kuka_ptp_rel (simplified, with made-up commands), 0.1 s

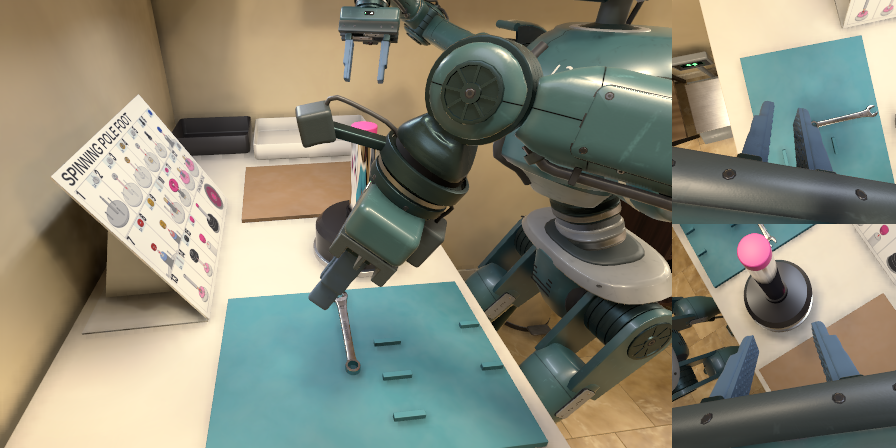R joints 134 78 -100 125 -53 82 -17, 336 -223 316, 18 47 -86, 94 -35 1, 54. L joints 123 72 -109 115 -85 68 17, 476 289 235, 45 -21 -87, -44 -90 -1, 21. Torso joints 364. Base. Camera 517 580 477, -14 -85 -52, -99 16 0

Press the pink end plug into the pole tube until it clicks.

R: PTP_REL {A1 -0.06, A2 0.16, A3 0.02, A4 -0.07, A5 -0.03, A6 0.12, A7 -0.19}
